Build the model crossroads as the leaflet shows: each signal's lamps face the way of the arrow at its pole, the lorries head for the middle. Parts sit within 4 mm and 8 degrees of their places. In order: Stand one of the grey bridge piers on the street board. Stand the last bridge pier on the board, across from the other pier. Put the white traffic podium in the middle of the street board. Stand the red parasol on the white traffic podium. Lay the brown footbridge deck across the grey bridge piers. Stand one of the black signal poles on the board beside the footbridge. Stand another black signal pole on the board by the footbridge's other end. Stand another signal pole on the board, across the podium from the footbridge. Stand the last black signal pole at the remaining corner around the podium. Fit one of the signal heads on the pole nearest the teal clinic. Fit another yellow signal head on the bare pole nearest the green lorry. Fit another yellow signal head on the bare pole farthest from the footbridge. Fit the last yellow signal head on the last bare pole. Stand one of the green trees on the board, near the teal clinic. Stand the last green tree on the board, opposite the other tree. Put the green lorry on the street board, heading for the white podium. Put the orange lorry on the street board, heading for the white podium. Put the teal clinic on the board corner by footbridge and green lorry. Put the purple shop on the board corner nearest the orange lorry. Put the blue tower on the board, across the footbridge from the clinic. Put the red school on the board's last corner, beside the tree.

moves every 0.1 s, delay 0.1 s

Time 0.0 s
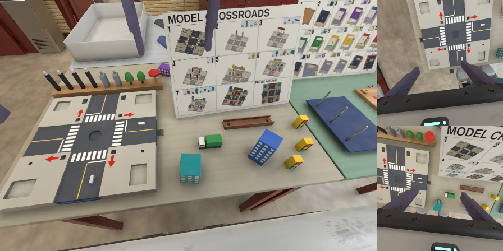C553 R493541333500600500599500513128e558486297 L408547288500600500599500513128e377490221

hold
R500498500 L500498500
R500493500e500493500 L500493500e500493500
R500486500e500485500 L500486500e500485500
R500480500e500480500 L500480500e500480500
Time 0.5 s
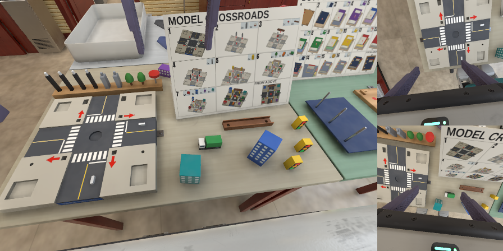C553 R493540333500600500599500513128e558487297 L409546288500600500599500513128e377490221

R500475500e499479499 L500475500e501478500
R500475500e499479499 L500475500e501478500
R500479500e500480500 L500479500e500479500
R500481500e500480500 L500481500e500480500
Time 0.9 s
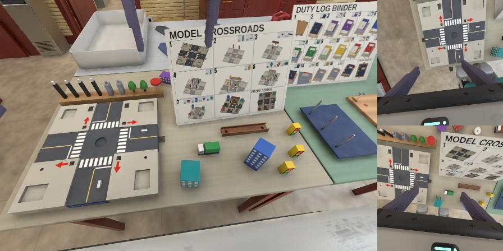C553 R493539333500600500599500513128e557487297 L408545288500600500599500513128e377490221

R500481500e500480500 L500481500e500480500
R500480500e500480500 L500479500e500480500
R500480500e500480500 L500480500e500480500
R500481500e500480500 L500481500e500480500
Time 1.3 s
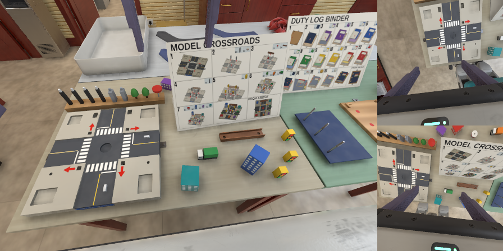C553 R493539333500600500599500513128e557487297 L409545288500600500599500513128e377490221

R500481500e500480500 L500481500e500480500
R500480500e500480500 L500480500e500480500
R500483500e501481501 L500483500e499481500
R500489500e502484502 L500489500e498485500
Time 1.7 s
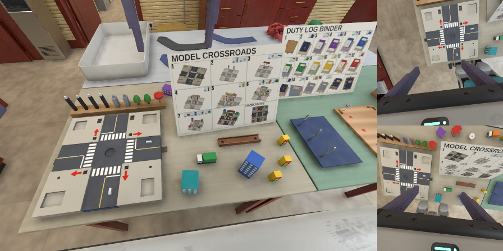C553 R493539333500600500599500513128e557487297 L409545288500600500599500513128e377490221

R500496500
hold
hold
hold
